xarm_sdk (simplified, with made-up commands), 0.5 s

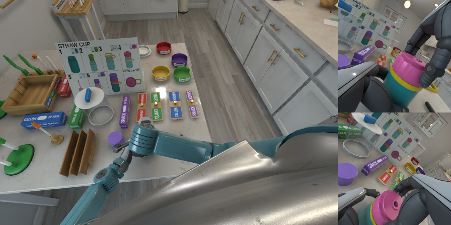R 367 -78 1010, 0 0 -100, 92 -39 0, 65, tips 9 6 124, 23 85 125, 4 86 125. L 363 -79 932, -10 -93 -36, -99 10 1, 62, tips 14 -11 124, 22 -87 126, 5 -89 125. Base. Camera 82 -33 1569, 51 -26 -82, -46 -89 0
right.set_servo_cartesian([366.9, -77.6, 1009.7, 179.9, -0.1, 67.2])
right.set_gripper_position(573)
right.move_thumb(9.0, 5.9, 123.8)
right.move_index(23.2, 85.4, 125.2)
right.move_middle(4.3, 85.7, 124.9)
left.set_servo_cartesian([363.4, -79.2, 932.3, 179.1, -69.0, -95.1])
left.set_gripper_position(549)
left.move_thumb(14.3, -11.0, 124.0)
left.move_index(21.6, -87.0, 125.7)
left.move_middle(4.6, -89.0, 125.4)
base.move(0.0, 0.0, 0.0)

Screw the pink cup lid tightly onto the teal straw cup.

right.set_servo_cartesian([366.9, -77.7, 1009.5, 179.9, -0.2, 66.0])
right.set_gripper_position(616)
right.move_thumb(7.5, 3.0, 123.7)
right.move_index(23.8, 88.5, 125.3)
right.move_middle(4.4, 89.1, 125.1)
left.set_servo_cartesian([363.7, -78.9, 933.0, 178.9, -67.8, -94.0])
left.set_gripper_position(596)
left.move_thumb(14.2, -7.8, 124.2)
left.move_index(21.4, -90.3, 125.8)
left.move_middle(4.6, -92.2, 125.8)
